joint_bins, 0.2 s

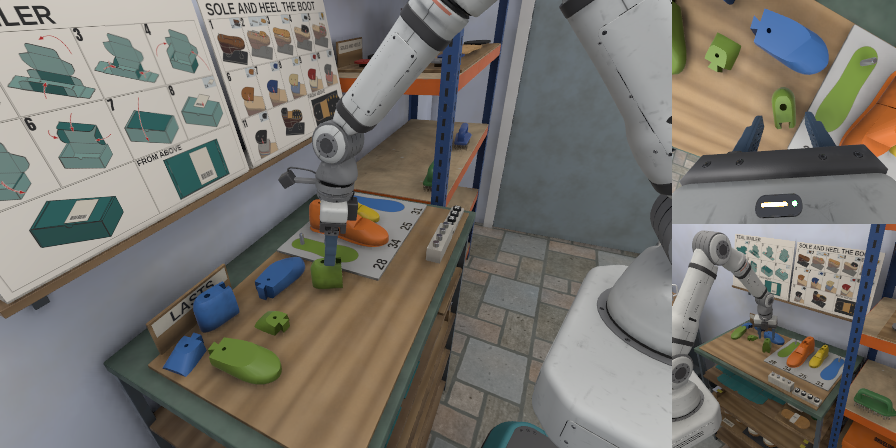R joints -17 31 109 6 33 -32, 567 167 99, 10 10 -99, 69 -72 0, 59. Torso joints 482. Base. Camera 145 565 501, 61 -61 -51, -73 -68 -7

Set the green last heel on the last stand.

128 128 128 128 128 128 137 128 128 128 128
